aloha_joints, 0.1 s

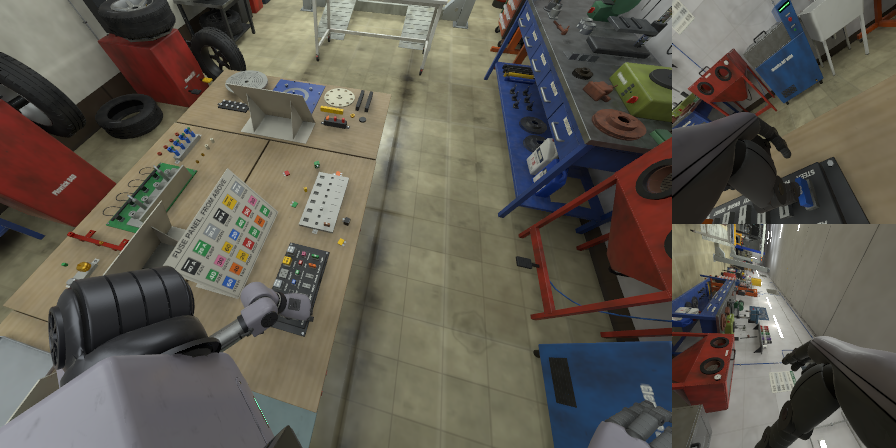R joints -11 52 135 154 46 -163, 509 -375 1269, 72 -62 -30, 67 53 52, 96, tips 15 -12 123, 26 105 124, 5 106 125, -16 106 122, -40 102 103. L joints -46 3 126 31 -54 -54, 171 205 918, 0 1 -100, -72 69 1, 19, tips 15 -23 124, 23 -71 125, 5 -43 74, -11 -40 66, -27 -38 60. Torso joints 667. Base. Camera 201 51 1763, 31 38 -87, 78 -63 0
[-0.808, 0.047, 2.194, 0.545, -0.947, -0.943, 0.20, 0.015, -0.023, 0.124, 0.023, -0.071, 0.125, 0.005, -0.043, 0.074, -0.011, -0.040, 0.066, -0.027, -0.038, 0.060, -0.199, 0.899, 2.351, 2.692, 0.805, -2.846, 1.00, 0.015, -0.012, 0.123, 0.026, 0.105, 0.124, 0.005, 0.106, 0.125, -0.016, 0.106, 0.122, -0.040, 0.102, 0.103, 0.667, 0.000, 0.000, 0.000]

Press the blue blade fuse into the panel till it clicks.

[-0.819, 0.060, 2.224, 0.547, -0.954, -0.920, 0.22, 0.015, -0.021, 0.125, 0.022, -0.072, 0.125, 0.005, -0.043, 0.074, -0.011, -0.040, 0.065, -0.027, -0.038, 0.059, -0.199, 0.900, 2.351, 2.693, 0.806, -2.846, 1.00, 0.015, -0.012, 0.123, 0.026, 0.105, 0.124, 0.005, 0.106, 0.125, -0.016, 0.106, 0.122, -0.040, 0.102, 0.103, 0.667, 0.000, 0.000, 0.000]
